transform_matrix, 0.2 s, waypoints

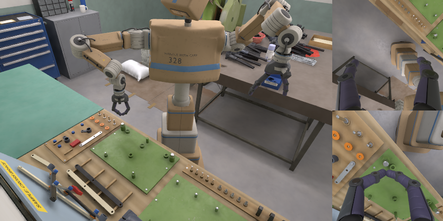R 211 -368 121, 0 1 -100, -8 100 1, 0, tips 0 -11 142, 0 3 141. L 446 308 434, 0 0 -100, 0 -100 0, 126, tips 0 75 146, 0 -74 147. Base. Camera 1176 -151 900, -79 3 -61, 2 100 3
right matrix: -0.997 -0.078 -0.002 0.211 -0.078 0.997 0.008 -0.368 0.002 0.008 -1.000 0.121; gripper: 0.000; thumb: 0.000 -0.011 0.142; index: 0.000 0.003 0.141
left matrix: 1.000 0.001 -0.004 0.446 0.001 -1.000 0.000 0.308 -0.004 0.000 -1.000 0.434; gripper: 0.126; thumb: 0.000 0.075 0.146; index: 0.000 -0.074 0.147
base: 0.000 0.000 0.000

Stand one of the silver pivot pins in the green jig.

right matrix: -0.996 -0.087 0.003 0.184 -0.087 0.996 0.003 -0.404 -0.003 0.002 -1.000 0.094; gripper: 0.021; thumb: 0.000 -0.020 0.146; index: 0.000 0.019 0.147
left matrix: 1.000 0.000 -0.001 0.445 0.000 -1.000 -0.001 0.308 -0.001 0.001 -1.000 0.434
